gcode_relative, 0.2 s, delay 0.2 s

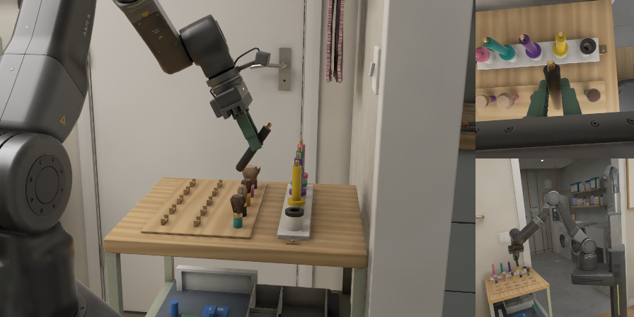R 591 148 156, 30 -32 -90, -74 -68 0, 16. Base. Camera -149 -686 416, 62 74 -25, 77 -64 0

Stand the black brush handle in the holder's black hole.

G91 G1 X-0.5 Y-30.2 Z-1.0 A-6.2 B-5.6 C0.6 S0.3
